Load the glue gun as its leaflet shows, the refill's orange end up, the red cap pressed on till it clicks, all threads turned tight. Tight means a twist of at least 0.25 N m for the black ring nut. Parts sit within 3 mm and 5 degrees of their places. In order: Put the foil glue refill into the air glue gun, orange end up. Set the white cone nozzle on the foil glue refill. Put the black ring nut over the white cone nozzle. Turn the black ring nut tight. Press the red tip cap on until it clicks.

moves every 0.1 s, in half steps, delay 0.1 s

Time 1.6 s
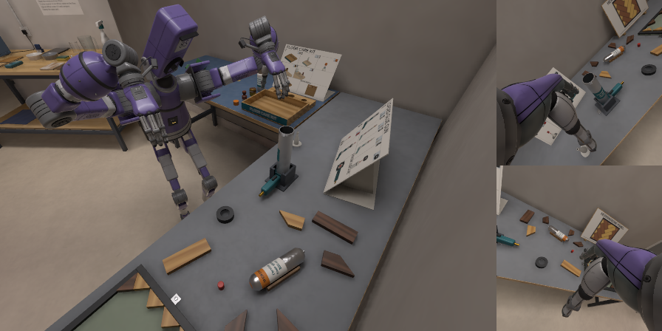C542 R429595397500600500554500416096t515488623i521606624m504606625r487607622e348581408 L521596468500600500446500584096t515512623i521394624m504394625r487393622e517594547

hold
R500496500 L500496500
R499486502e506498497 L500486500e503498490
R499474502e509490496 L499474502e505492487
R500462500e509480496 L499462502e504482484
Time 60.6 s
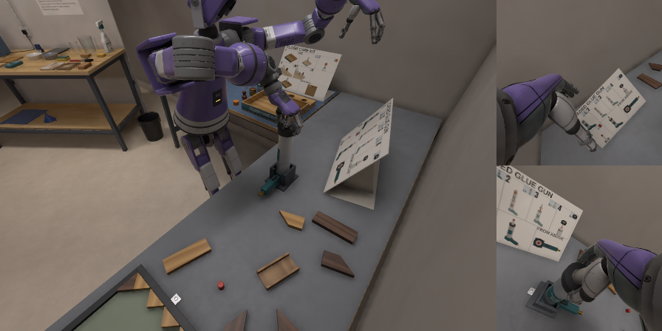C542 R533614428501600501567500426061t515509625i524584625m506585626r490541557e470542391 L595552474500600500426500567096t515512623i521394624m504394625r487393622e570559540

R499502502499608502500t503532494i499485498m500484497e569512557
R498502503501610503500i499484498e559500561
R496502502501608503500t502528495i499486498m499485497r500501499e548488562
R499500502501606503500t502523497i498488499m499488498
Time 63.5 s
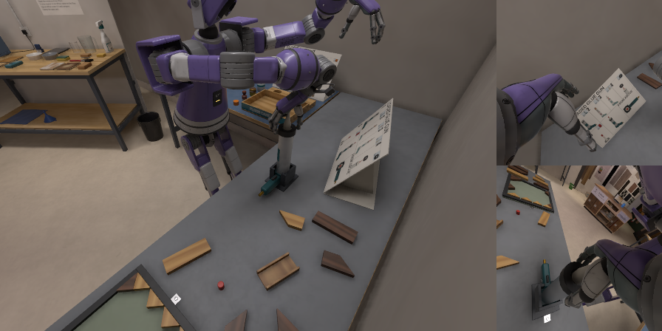C542 R533615429500600501404501471075t515501624i524591625m506592625r490542560e492554408 L595552474500600500426500567096t515512623i521394624m504394625r487393622e570559540

R500500500498394499500r500499504e486444501
R500500500498396499500e478424502
R500498500499394502500r500499501
R498500499499396502500
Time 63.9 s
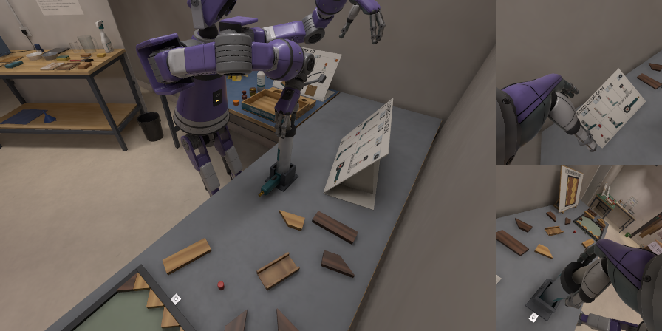C542 R533615428501600500454500411075t515501624i523592625m506592625r490541565e489543408 L595552474500600500426500568096t515512623i521394624m504394625r487393622e570559540

R500498500500396500500
R500500500500396500500
R500500500500396500500
R500500500501396498500
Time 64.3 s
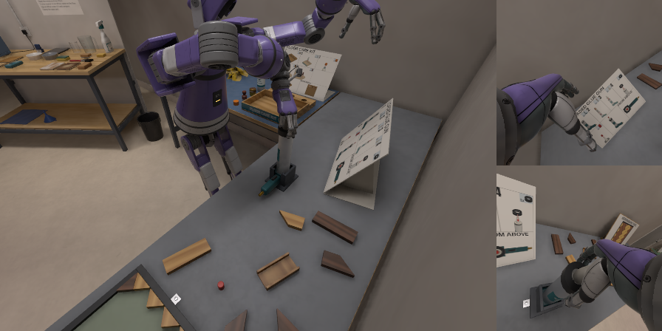C542 R533615428500600500529500404075t515501624i523592625m506592625r490540566e480538400 L595552474500600500426500568096t515512623i521394624m504394625r487393622e570559540

R498500499501396498500
R499500497500394500500
R499500497502394501500
R501500498502400501500e427508463
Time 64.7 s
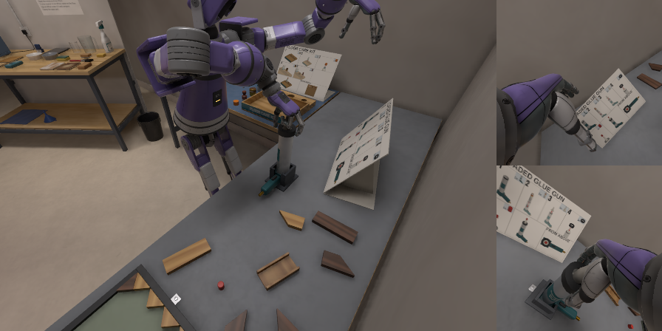C542 R533615429500600499588500452075t515501624i523592625m506592625r490540566e464539388 L595552474500600500426500568096t515512623i521394624m504394625r487393622e570559540

R501500498502412501500
R501500498503422499500
R504500498503440499500e481492496
R505498496501470498500
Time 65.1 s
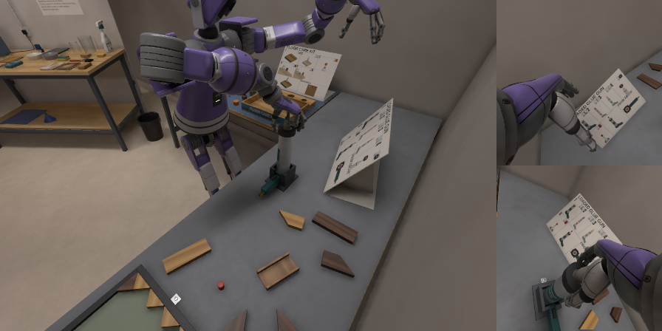C542 R532615429499600499598501517075t515501624i523592625m506592625r490540566e452539383 L595552474500600500426500568096t515512623i521394624m504394625r487393622e570559540

hold
hold
hold
Rt500505500i500495500m500495500
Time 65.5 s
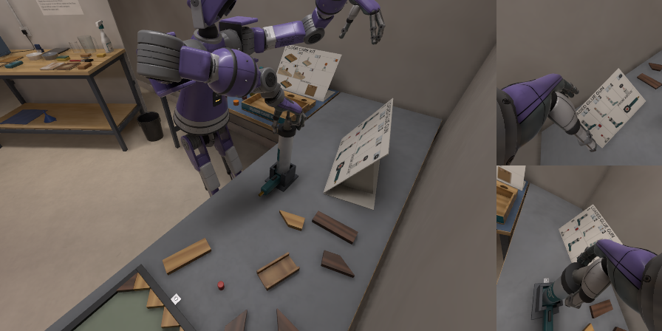C542 R533615428500600500595500530075t515501624i523592625m506592625r490540566e452538383 L595552474500600500426500567096t515512623i521394624m504394625r487393622e570559541

R500500500t500511500i500490500m500489500
Rt500512500i500488500m500488500
Rt500508500i500497500m500497500
Rt501520498i500493499m500493498r500501498
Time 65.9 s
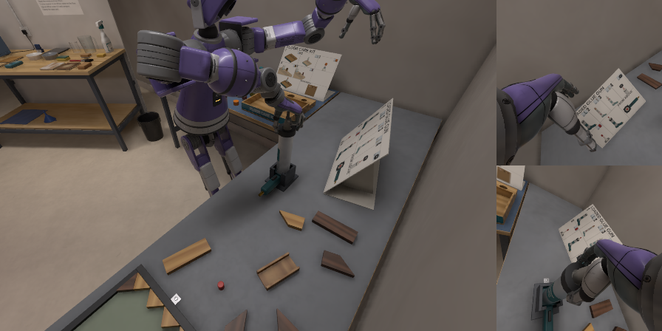C542 R533615428500600500595500530062t515508624i524585626m506585626r490540566e452538383 L595552474500600500426500567096t515512623i521394624m504394625r487393622e570559541

Rt502533495i499486499m500486497r500500497
R500500500502514501500t502536493i499484498m500484496e500512496
R499502502502542501500t502537492i498480498m500480496r500500497e502536488
R500502500500566500500r500500497e516538493
R501500498500584500500
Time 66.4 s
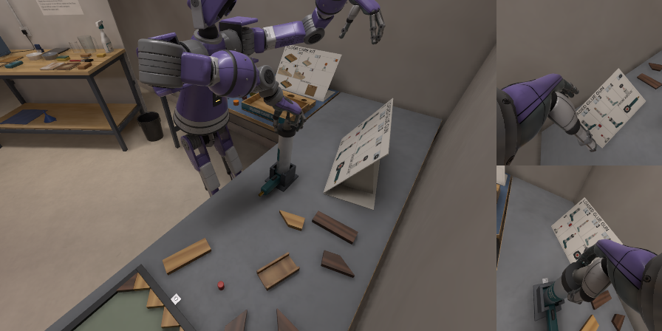C542 R533615429500600501599500511059t514511624i524584625m507585625r490540562e452541382 L595552474500600500426500567096t515512623i521394624m504394625r487393622e570559540

R500502500500598500500t504537492r500500497
R502502501500606500500
R502502501500606500500
R500502500499608502500t504535492i498483498m499482496r500501498
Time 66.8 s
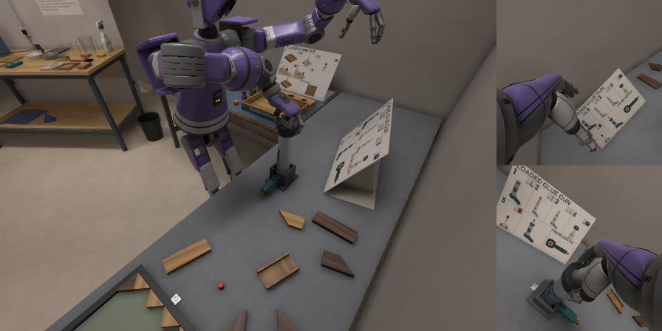C542 R533615428501600501582500443059t514510625i524583625m507584625r490540559e463544385 L595552474500600500426500567096t515512623i521394624m504394625r487393622e570559541

R497502501499608502500t504534493e585496565
R499502502499608502500t504533493i498484498m499483496e579494568
R499502502498606503500r500501499
R497502501500608504500t503532493e554498558
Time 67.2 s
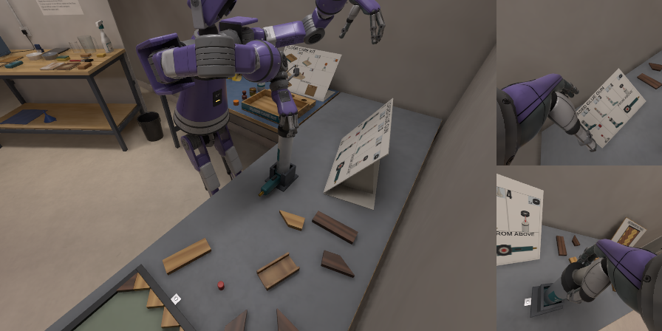C542 R533615428501600501518501402059t516510625i523584625m506584625r490541557e480543397 L595552474500600500426500567096t515512623i521394624m504394625r487393622e570559540

R497502501501608503500e544488560
R499500502500608500500t501532494m500484497r499501499e536514541
R501500503500606500500e528560511
R500500500500608500500t501531494i499485498m500485497e521570500
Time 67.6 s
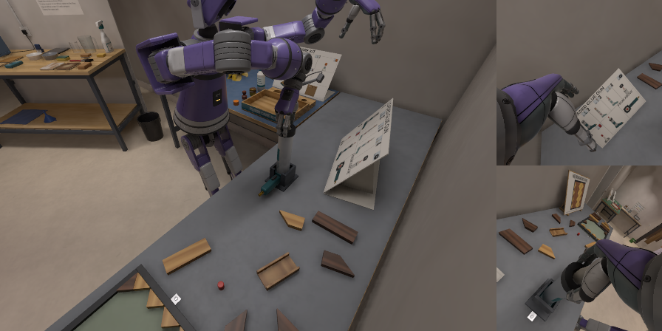C542 R533615428501600500443500418059t516510625i523584625m506584625r490543556e489544408 L595552474500600500426500567096t515512623i521394624m504394625r487393622e570559541

R500502500500606500500t501530494
R499502502500608500500t501530495
R497502501502606501500t501529495i499485499e494502494
R500500500502606501500e486484488
